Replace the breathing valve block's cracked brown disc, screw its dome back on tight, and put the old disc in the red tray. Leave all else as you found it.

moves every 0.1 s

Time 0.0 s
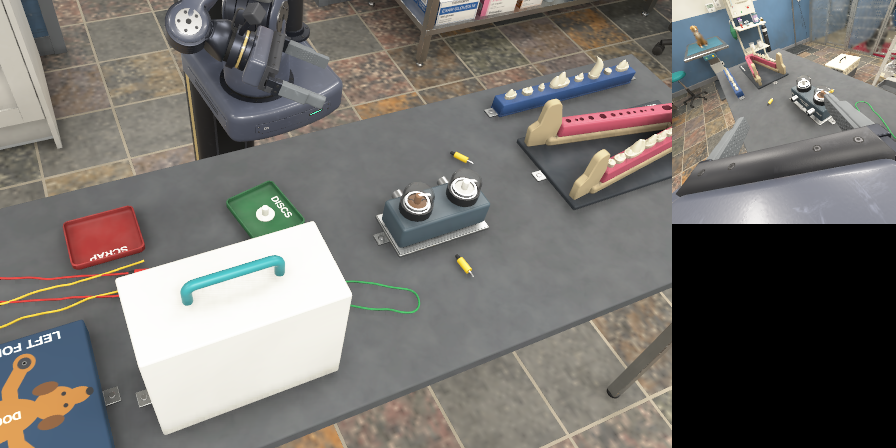C551 R515665457594532491494489401110e478590523

R500500500500500500466
R501501499501499501500
R504502499503497503500
R508507497505493508500
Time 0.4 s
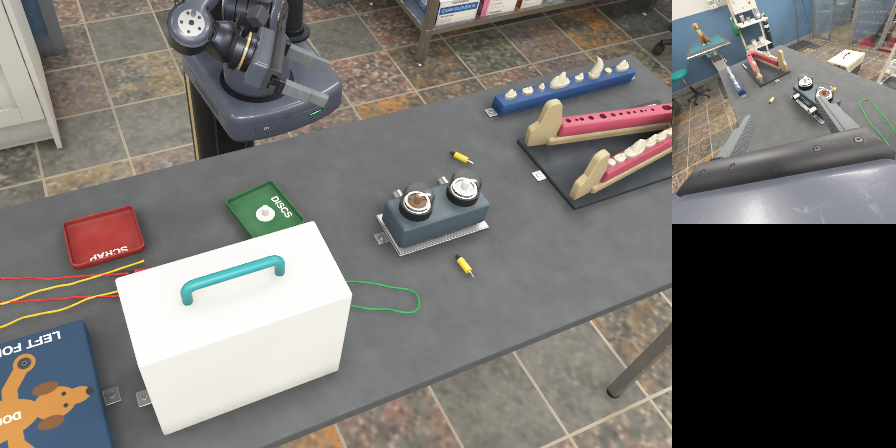C551 R516665456594535495498492400085e478590522

R513513495508489513500
R517516491510487518500
R519518489511487522500
R519518487509488524500
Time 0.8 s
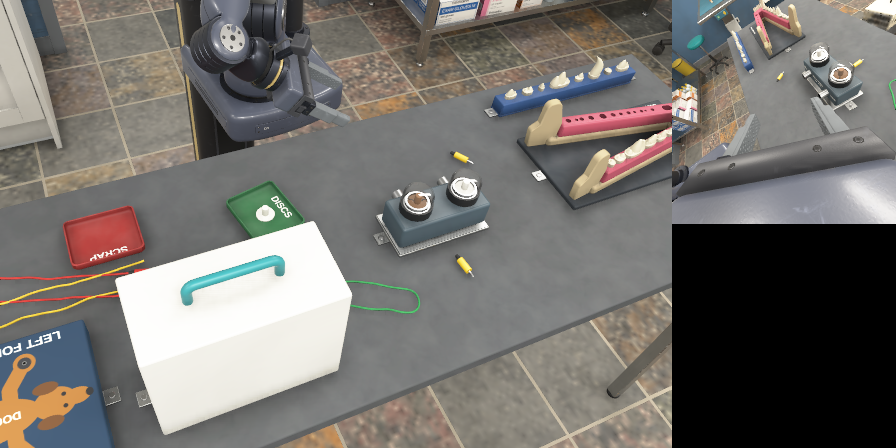C551 R524673452579558519516510402076e479592513

R520517484506489525500
R522515481502491527500
R523511478499493528500
R529506475496494526500
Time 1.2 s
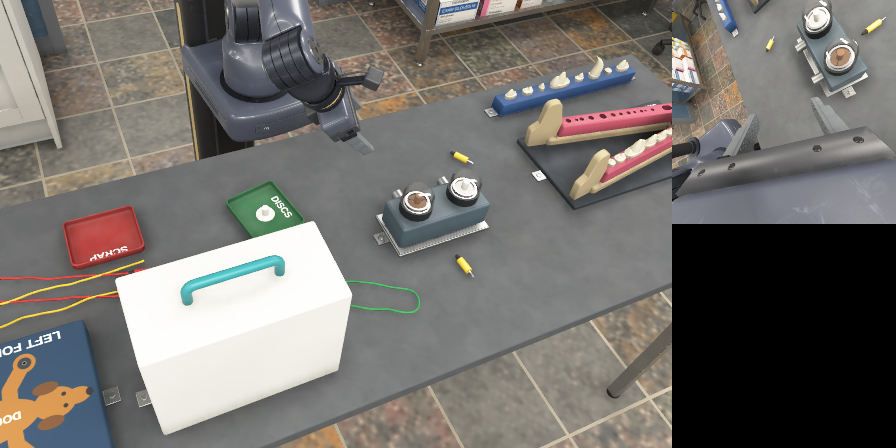C551 R533678443547582531522523405076e486595501

R537504472494496523500
R543506470491498521500
R544509469487499520500
R538512473484499519500
